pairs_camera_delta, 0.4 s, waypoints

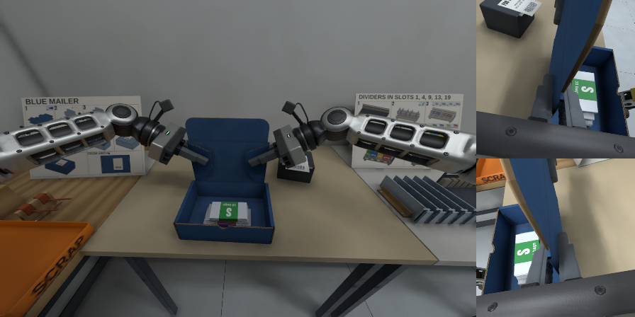R 42 4 428, -86 39 33, 4 -60 80, 9. L -94 -1 433, 86 43 26, -6 60 -80, 9. Base. Camera 400, 0 -83 -55

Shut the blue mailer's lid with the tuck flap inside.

R: position x=-4 y=+25 z=-20 rotation rx=+20.2 ry=+0.8 rz=+0.0 grip=-8 | L: position x=+0 y=+25 z=-21 rotation rx=+20.7 ry=+0.3 rz=-1.5 grip=-9 | base forward=+0 left=+0 turn_left=+0.0
